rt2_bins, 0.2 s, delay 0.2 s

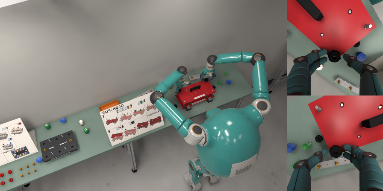R 495 -154 975, 1 0 -100, 30 95 0, 40, tips 0 -29 146, 12 28 147, -12 28 147. L 492 93 975, 1 1 -100, -69 72 0, 40, tips 0 29 145, 12 -28 147, -12 -28 147. Base. Camera -489 721 2639, 52 -18 -83, -38 -93 -4

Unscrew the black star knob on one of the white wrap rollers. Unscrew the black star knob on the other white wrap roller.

0 128 128 129 128 128 130 198 128 135 128 128 121 128 128 121 128 128 128 129 128 128 129 195 128 121 128 128 134 128 128 135 128 128 128 128
